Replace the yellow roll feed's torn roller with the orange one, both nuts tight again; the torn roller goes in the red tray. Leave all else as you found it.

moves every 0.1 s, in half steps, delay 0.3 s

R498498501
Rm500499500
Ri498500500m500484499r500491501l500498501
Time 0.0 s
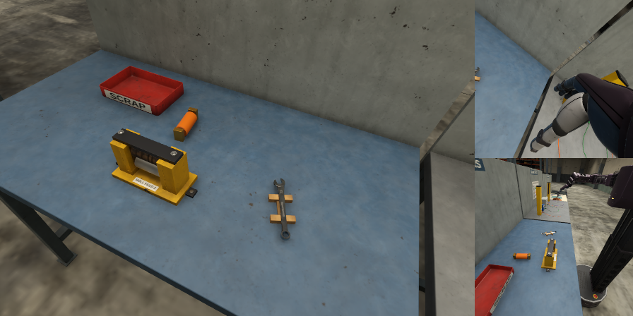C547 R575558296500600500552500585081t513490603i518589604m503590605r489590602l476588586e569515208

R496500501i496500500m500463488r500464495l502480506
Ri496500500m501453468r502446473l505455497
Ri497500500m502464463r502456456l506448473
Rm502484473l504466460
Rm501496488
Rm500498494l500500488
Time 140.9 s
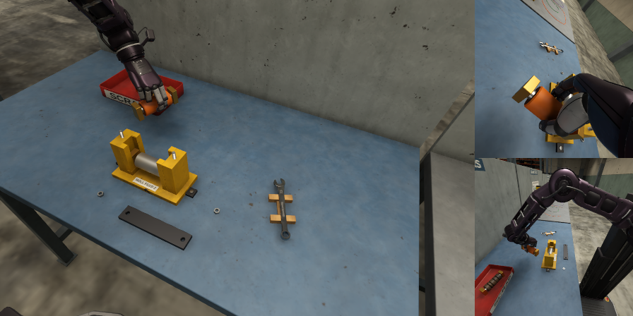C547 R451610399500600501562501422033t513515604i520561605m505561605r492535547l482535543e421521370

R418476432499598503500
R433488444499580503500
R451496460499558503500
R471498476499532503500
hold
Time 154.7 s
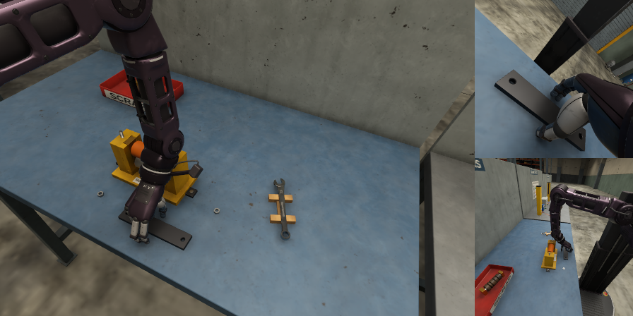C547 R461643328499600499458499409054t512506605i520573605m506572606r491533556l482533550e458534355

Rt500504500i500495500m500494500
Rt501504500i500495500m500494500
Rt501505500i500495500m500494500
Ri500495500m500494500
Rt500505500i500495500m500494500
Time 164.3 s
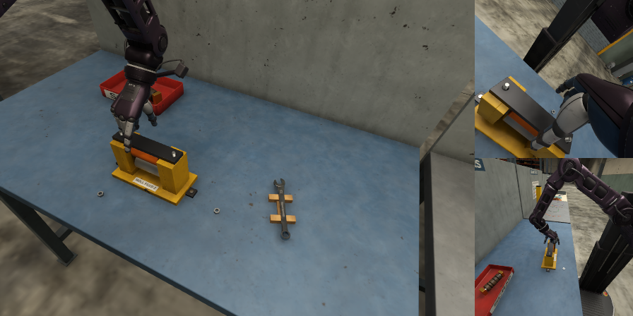C547 R451607365500600500467500406055t513493604i513585604m505537563r492534556l482532550e448509352

R409538450498406501500t501511494i501490498
R420570438498428501500t501510497i501489499
R435592439500448500500t500506499i500495500
R454608452501468502500t500502500i501496500
R471608470501480502500t500502500i500499500
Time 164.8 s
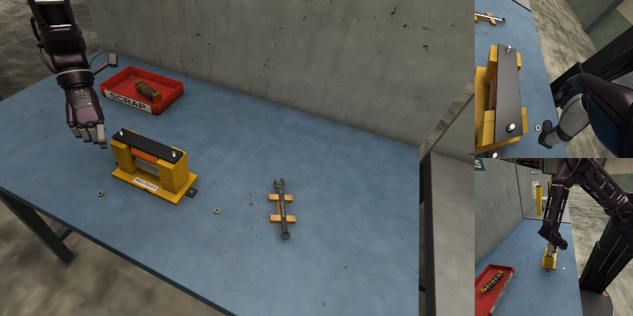C547 R432609359501600500545500411023t514514591i514562591m505537562r492534556l482532550e432504356

R486596484t500500499i501496499m500500499r500500499l500501499
R495574491501496502500t500501500i500499500m501500500r500499500l500501500
R498540494t500502500i500498500m501500500
R499514496t501507498i501494498m500500498r500500498l500500499
Rt500502500i500499500m499500500r499500500l500500501
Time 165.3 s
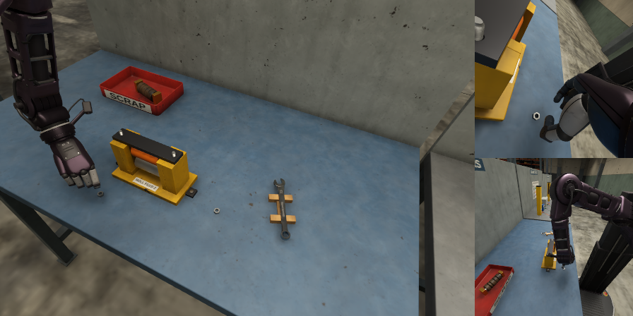C547 R423634350501600500564500423015t514519590i515556591m505537562r492534555l482533549e420524369

Rt501506498i501496498m499500499r500501499l500500499
Rt500499501i499504501m500500501r500500501l500500501
R499508498m500500501
R499526498i499504502
R501536497500502500500
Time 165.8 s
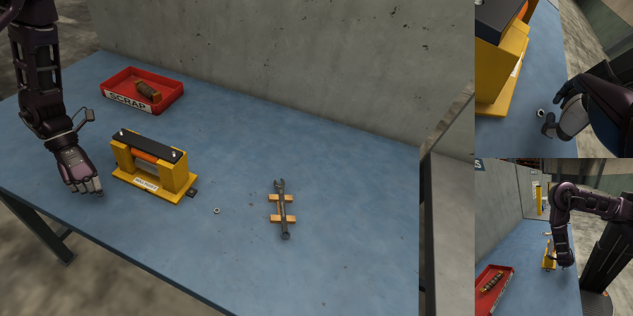C547 R423637350500600501564500423008t514524589i515552590m505537561r492534555l482533549e420529370

R500534500
R499528498
R499524498e513528502
R499518498t501505500i501495500e519524500
R499508498500498500500
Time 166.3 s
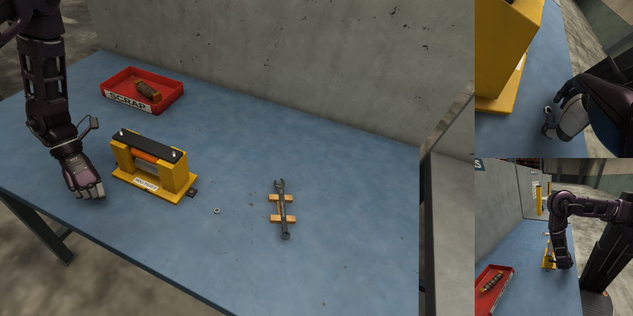C547 R423644350500600500563500423012t514522590i514556592m505536562r492534555l482533550e420535371

Rt500504500i500495500
R498502501t500502500i500496500
Ri500496500
Rt500497500i500500501
Rt500499500i500499500
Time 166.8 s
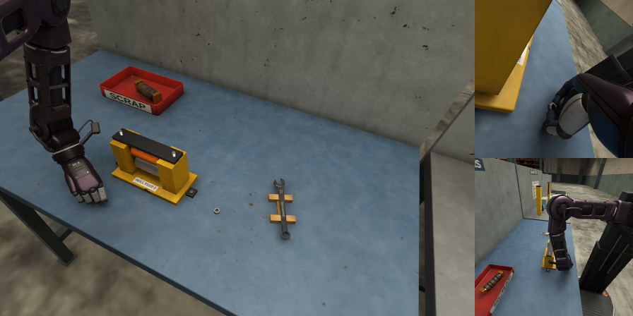C547 R423647350500600500564500423005t515527590i515551591m505536562r492534555l482533550e422539371

Rt500503498i500497498m500500498r500500498l501500498
Rt500506498i501494498m500500497
Rr500500497
Rt501505498i501494498m500500497l501500498
Rt501506498r500500498
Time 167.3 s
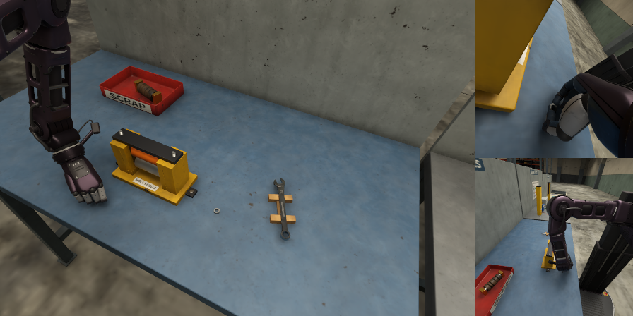C547 R423647350500600500564500423004t515527590i515549590m505536561r492534554l482533549e422539371

R497492499i501494498m500500497r500500498l500500498
R497482499r500500498l500500498
R500466500m500500497r500500498
R501452502500496500500
R499432509500490500500i501494497m500500498r500500498l500500498
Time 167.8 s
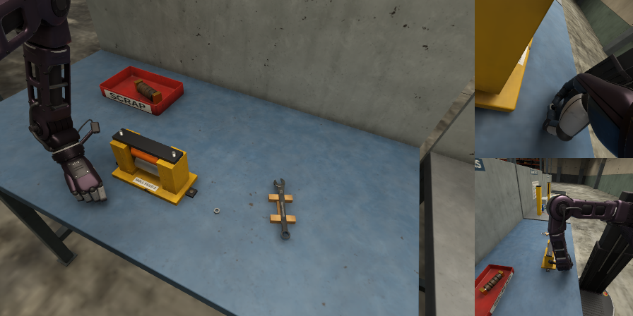C547 R423646350500600500564500423003t515527590i515549591m505537557r492534551l483533546e422539371

R498416520500482500500
R497404535499468498500
R498402549499454498500m500501499r500501499l500501499
R500406563499440498500
R505414570499428498500
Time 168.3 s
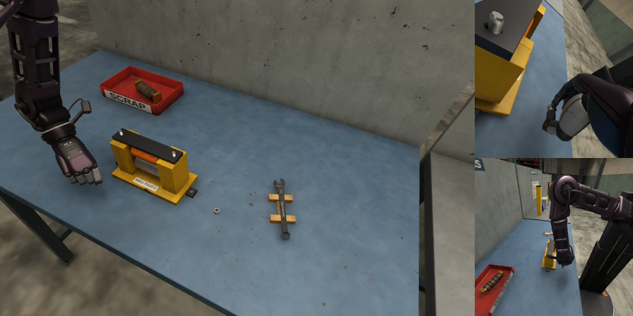C547 R423631353499600500570501429003t515527590i515549591m505537554r492533549l482533544e423526369

R516430566501416497500
R529448556502408499500r499501499l500501500e510450467
R544474538502406499500e521466474
R556494523501410497500
R554506511499422498500
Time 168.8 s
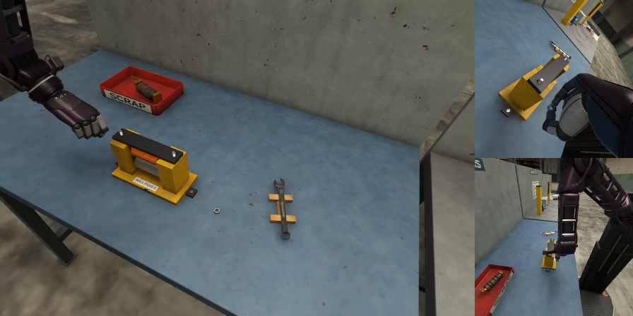C547 R425611368500600500598500478003t515527590i515548591m505537553r492534548l482534543e420506360

R542510507500436500500
R526516502500456500500
R512520498502478499500
R503514497
hold
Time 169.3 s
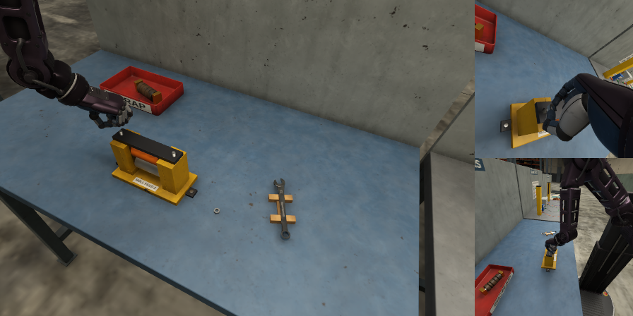C547 R437610373500600500590500543003t515527590i515548591m505538553r491535547l482535543e426501356

R499500498500500500500
hold
hold
R497502499
R497504499
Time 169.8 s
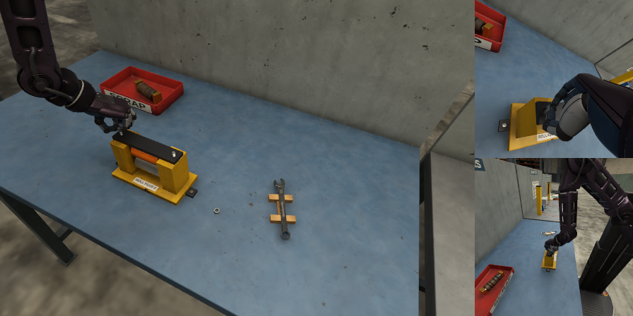C547 R438612373500600500588500548003t515527590i515549591m505538553r491535547l482535543e429503357

hold
R499504498
hold
R499504496500506500500
R499504498500544500500
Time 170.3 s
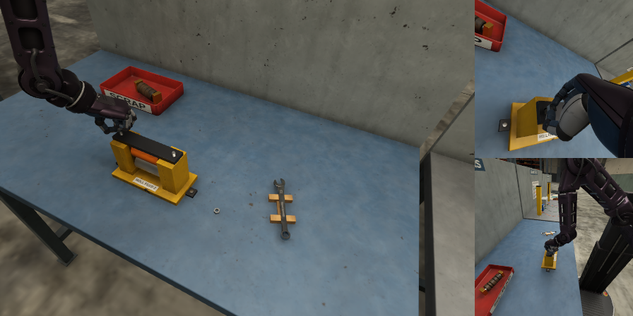C547 R438613373500600500588500548003t515527590i515549591m505538553r491535547l482535543e429504357

R499504498500588500500
R496504499500614500500t500507498i501493497r500501500
R495504497500622500500
R494504496500622500500
R494504496501624502500
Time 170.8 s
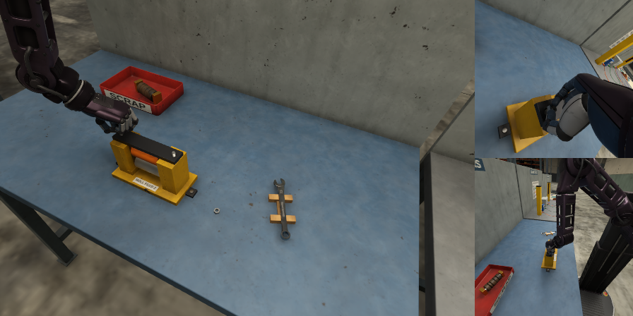C547 R438614373500600501599500513003t515527590i515548591m505537553r491535547l482535543e428506359

R495502497501624502500
R495502497499622503500
R494502500499622503500
R494504500500622500500
R496502501500622500500
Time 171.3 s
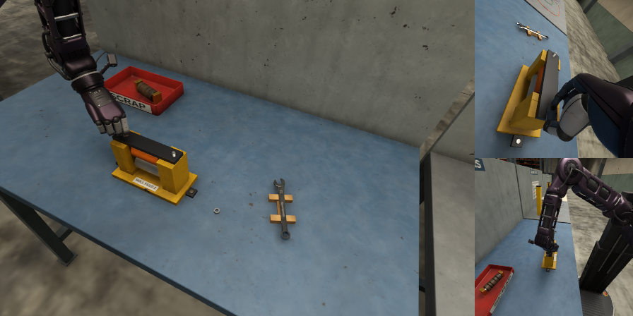C547 R437615373500600501562500422003t514527591i515548592m505537553r491536547l482535543e435513361

R496502501500620500500
R496502501500622500500
R499502503500622500500
R499502503501622502500
R501502502503622501500
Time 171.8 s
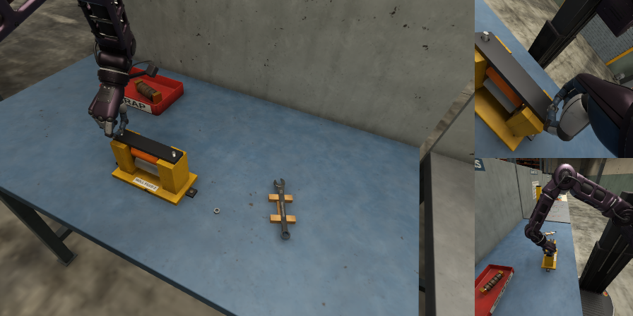C547 R436615373500600500465500406003t514527590i515548591m505537553r491536547l482535543e444517359

R501500502502620499500
R503500501500614500500
R502502499498576501500t502507497
R500502500500532500500
hold
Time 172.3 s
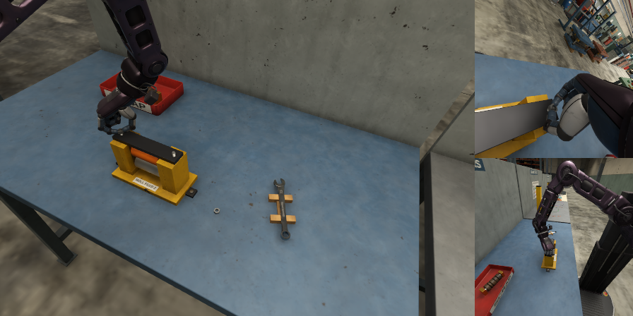C547 R437615374500600501402500481003t514527591i515548591m505537553r491536547l482535543e452514352

R499500498500500500500
R499500498
hold
Rt501503499i501497498
R499500498500496500500t500499500i500499500
R497500499500472500500t500498500i500502500
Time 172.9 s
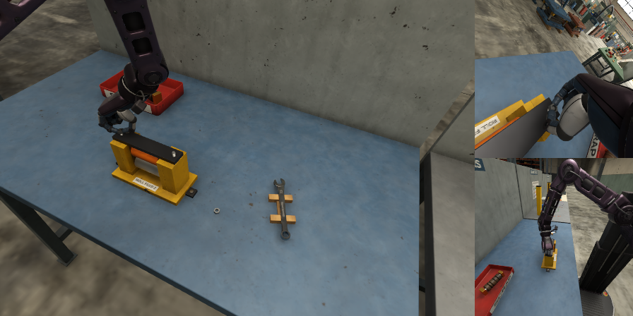C547 R437615374500600500400500506003t514528590i515548591m505537553r491536547l482535543e456512348

R497500499502430499500t500496500i499503500
R497502497500398500500
R497500497499386498500t500499500i500501500
R496500495499382498500t500501500
R497500497499384498500
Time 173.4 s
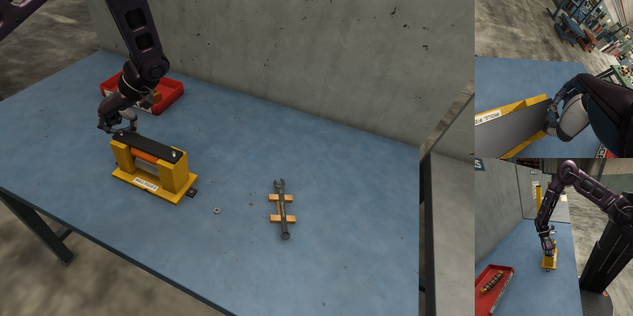C547 R437615374500600501403500476007t514525590i515551592m505537553r491536547l482535543e454513350

R497500497500382500500i500502500m500500501r500499501l500499501e465514527
R499498496500382500500m500499505r500499504l500500502
R498498494499382498500m500499506r500499503l500498504
R499498496499384498500m500499506r500498503l500499502
R501500496499384498500r500498503l500500502
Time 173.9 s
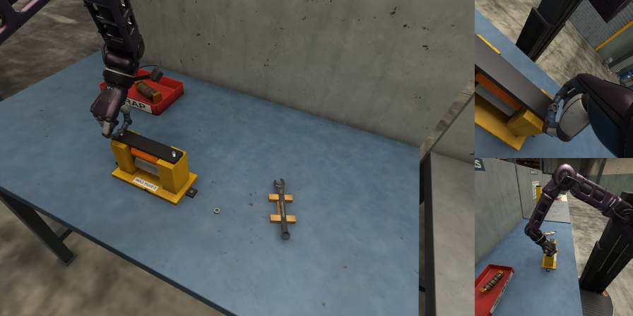C547 R437615373500600501467500406007t514525590i515553592m505537554r491535548l482535544e446518358

R501498497499384498500m500500502r500499502l501500501
R501498497502384499500r500500502
R501498497502384499500m500500501l500500501
R501500497500384500500m500500501r500500502l500500501
R502498499499384498500l500500501
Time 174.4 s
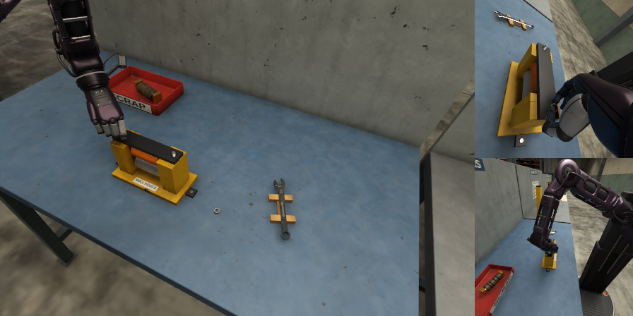C547 R437615373500600500561500421008t514525590i515554592m505536561r492533553l482534547e437515361

R502498499500408500500i500495500m500501501r500501502l501499502e461474496
R499498498500450500500
Ri500495500m500500501
Ri500495500
R500500500502526499500t500501500i500498499
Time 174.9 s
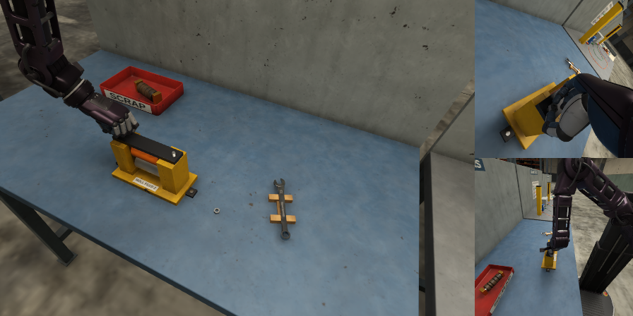C547 R438615373500600500600500498007t514525590i515552592m505536562r492533555l482533549e427508360

R497500499502568499500t501504499i501496498m500500498r500500498l500500499
R496500499500600500500t501507497i501495496m500500497l500500498
R495500497501612502500r500500497
R496500499501614502500t501507498i501494497m500500497l501500498
R496500499500614500500m500500497r500500498l501501498
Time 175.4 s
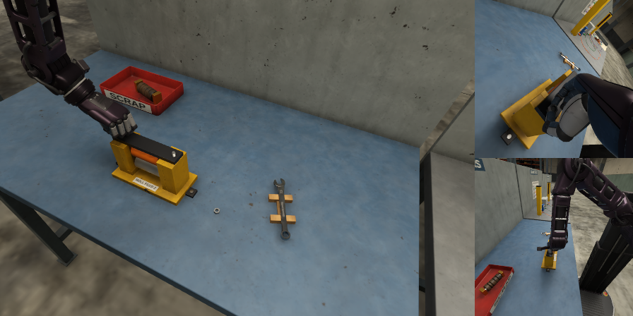C547 R438615373501600501596500473004t514526590i515548592m505536561r492534555l482533549e428509360

R496500499498616501500r500500498
R496500499500616500500m500500497r500500498l500500498
R496500501500616500500r500500498l500500498
R496500501501614502500
R498500501501614502500t501506497m500500498r500500498l500500498
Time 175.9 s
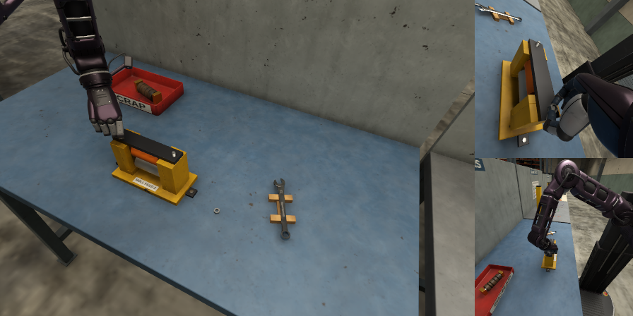C547 R437615373500600500532500405002t514527590i515548591m505536557r492534552l483534546e438516361

R499500503500614500500
R499500503500614500500
R499498503500614500500m500501499r500501499l500501499
R501498502501614502500
R501500502501614502500
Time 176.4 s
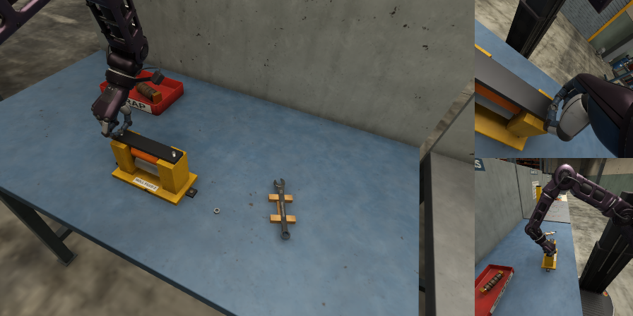C547 R436616374500600500440500420002t514527590i515548591m505536554r492534549l482533544e446517358

R502500499502590499500t501503499i501497499
R500498500500548500500t499500500i500499500m500499500r500499500l500499500
R497498499500488500500t500498500i500502500
R496500499500430500500t500496500i499503499
R495500497500394500500t500497500
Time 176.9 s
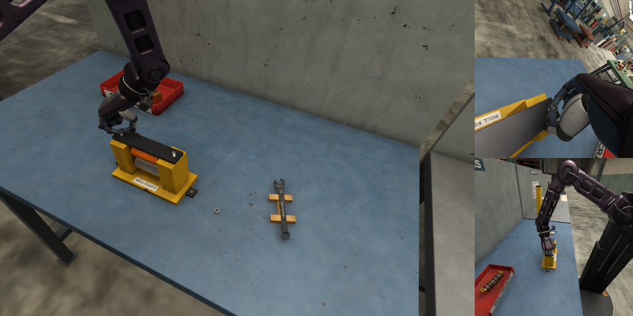C547 R437615374500600500400500495003t514527590i515549592m505537553r492535548l482534543e454513350

R495500497499380498500t500499500
R496500495499380498500t501501500i500502500m500500503r500500501l500500501
R498500494500378500500m500500505r500500503l501500504
R498498494500380500500m500500505l500500503
R499500496499378498500m500500505r500501504e463504521
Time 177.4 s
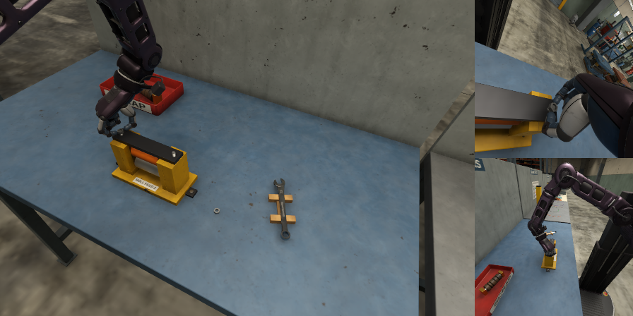C547 R437615374500600500425500434008t514524590i515552591m505536553r492534548l482533543e450516355

R499500496499378498500m500500504r500500504l500500503
R501500496499378498500r500501503
R501498496500380500500r500500502
R501498496502380499500m500500501l500500501
R501498497502380499500t500500501l500500501
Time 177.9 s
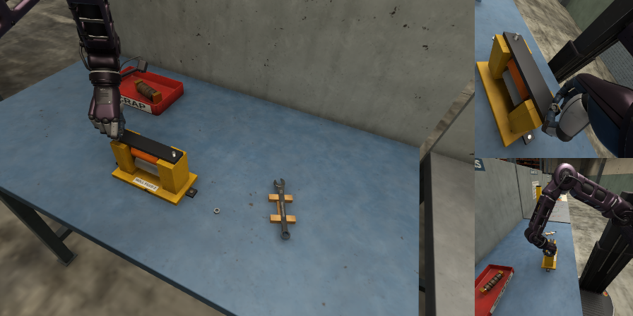C547 R437616373500600500518500402007t515525590i515554591m505536561r492534554l482533547e441518360

R502498499499380498500e449466500
R502498499499380498500
R502498499499380498500
R501498497500404500500i500496501r500500501
R499498498501448502500
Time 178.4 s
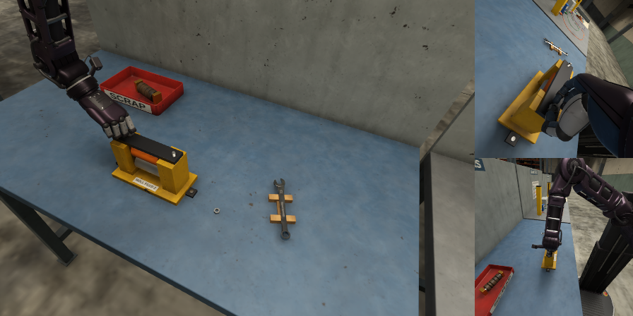C547 R437616373500600500594500465008t515525591i515554591m505536562r492534555l482533549e431511361

Ri500495500
Ri501494500
Ri500498499
Rt500503499i501497498r500500499
Rt500505497i501496496m500500498r500500498l500500498
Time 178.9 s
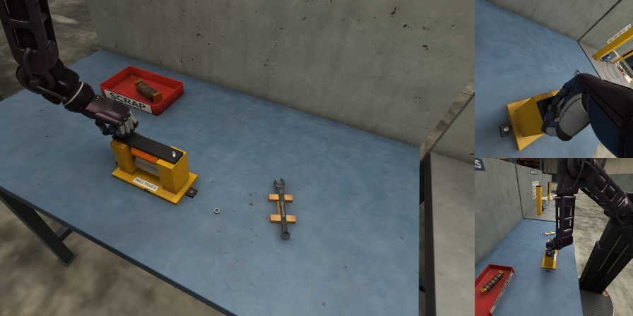C547 R438615373500600500598500518005t515525591i515550592m505536562r492534556l482533550e425507360

R497500499500508500500t500507497i501494496m500500497l501500498
R497498499502546499500r500500497
R497498497502588499500i501493497m500500497l501501498
R495498497500616500500t501506498m500500497r499500498l500500498
R495498497498622501500r499500498l500500498
R493498498499622503500m500500497r500500498l500500498
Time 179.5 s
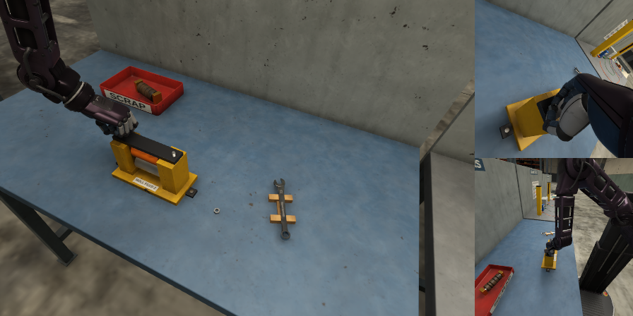C547 R438616373500600500600500507003t514527590i515548591m506536559r492534553l482533548e426507360

R493500498501622502500
R494500500500622500500m500500497r500500498l500500498
R496500499500622500500
R496498501500622500500
R496498501501622502500t501507497m500501499r500501499l500501499
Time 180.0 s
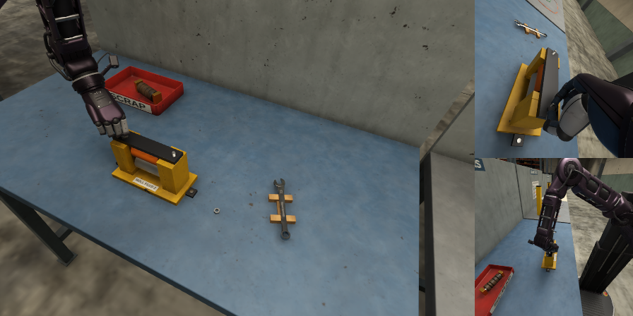C547 R437616373500600501560501420003t514527590i515548592m506536555r492534550l482534545e435514361

R496500501501622502500
R499500503501620502500
R499498503500620500500
R499498503500620500500m500501500r500501499l500501500
R501498502501620502500
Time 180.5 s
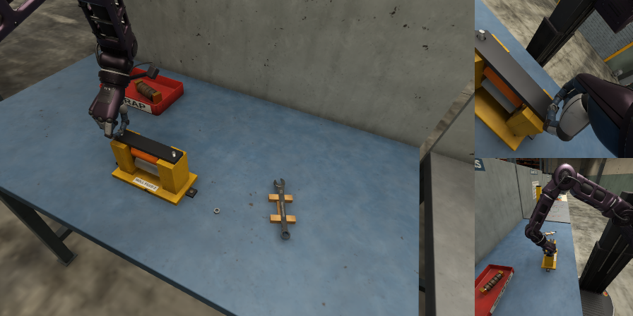C547 R436616373500600501461501408003t514527590i515548591m506537553r492534548l482534543e445517358

R500500500501612502500t501505498i501495498
R502498499500574500500t500502499i500498499m500499500l500499500
R499498498500522500500t500499500i500501500m500499500r500499501
R497498499500458500500t500496500i500503500
R495500497500408500500
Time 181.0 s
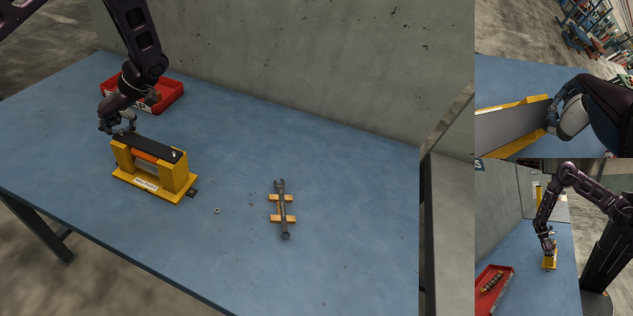C547 R437616374500600500401500484003t514527590i515548592m506538553r492535547l482535543e453513351

R495500497500382500500
R495500497499376498500t500501500i499503499m500500501r500500501l500500501
R496500495499376498500m500499505r500499502l501499503e461520534
R498500494499378498500m500499506r500498503
R498500494500378500500i500501500m500499506r500500504l501498503
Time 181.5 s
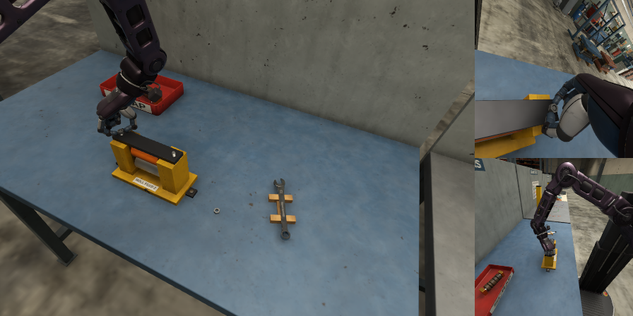C547 R437616374500600500414500450008t514523590i515551592m506537553r492534548l481534543e450515354

R499498496500378500500m500500505l500500503
R501498496499378498500r500501503l500500503
R501498496499378498500
R501498497502378499500
R501498497500378500500e450470502
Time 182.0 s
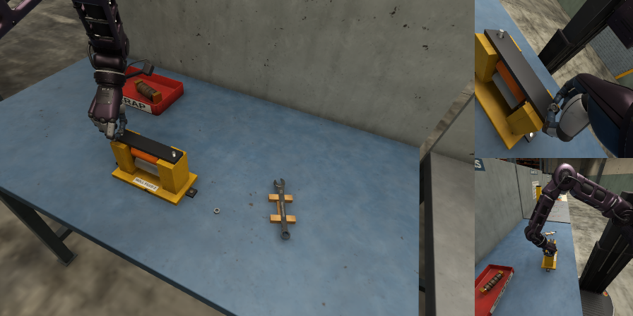C547 R436616373500600500500500400008t514525590i515554591m506536560r492534553l482533547e442517360

R502498499500378500500r500500501l500500501
R502498499501378497500
R502498499501378497500
R501498497500386500500t500505500i500496500m500501501
R499498498500424500500
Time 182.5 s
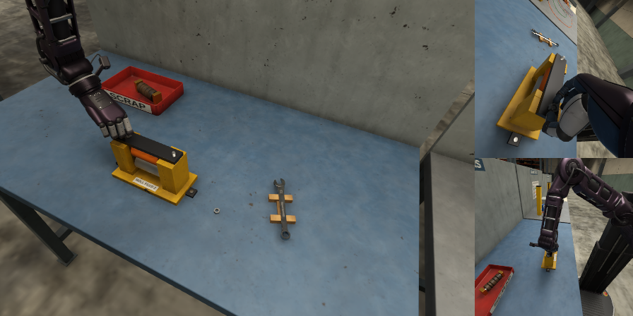C547 R437616373500600500586500449008t514525590i515554591m506536562r492534554l482533549e431511361

Ri500496500
R500500500500496500500t500497500i500499500
R500500500500510500500t501500499i501498499m500500499
R500500500502548499500t501503498i501496498m500500497r500500498l500500498
R497500499502590499500t501506497i501494497l501500498
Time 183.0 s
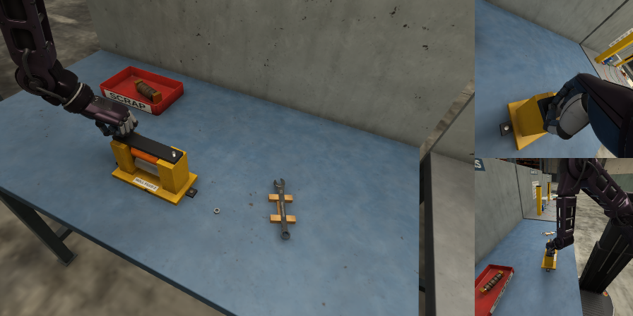C547 R437615373500600500598500522003t514528591i515551592m506537562r492534555l482533550e424507360

R495500497500618500500m500500497r500500497
R495500497499624503500t501507497i500495498m500500497l501500498
R495500497501624502500i501495498r500500498
R496498499501624502500m500500497r500500498l500500498
R496498499500624500500r499500498l500500498
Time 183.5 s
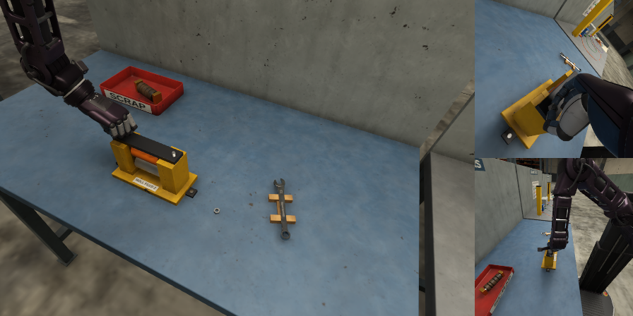C547 R437616373501600501596499473003t514527590i515549591m506537559r492534553l483533548e426509361

R496500499501624502500m500500497r499500498
R496500499501622502500
R496500501501622502500m500500498r500501498l500501498
R498498501498624501500
R498498501500622500500
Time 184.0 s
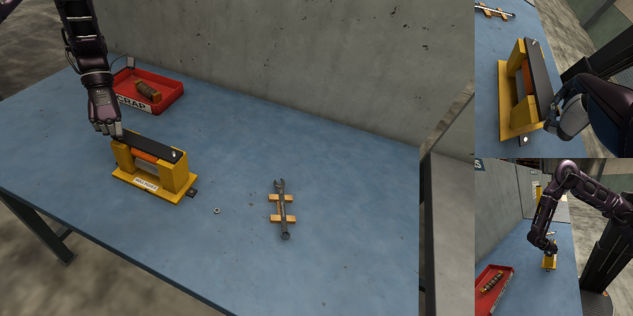C547 R437616373500600501525500403002t514528590i516549591m506537555r492534550l482533545e438516361

R498500501500620500500
R498498501501620502500t502507497m500501499r500501499l500501499
R500498500501622502500
R500498500502616499500t501505498i500496499
R499498498502576499500t500502499i500499499m500499500
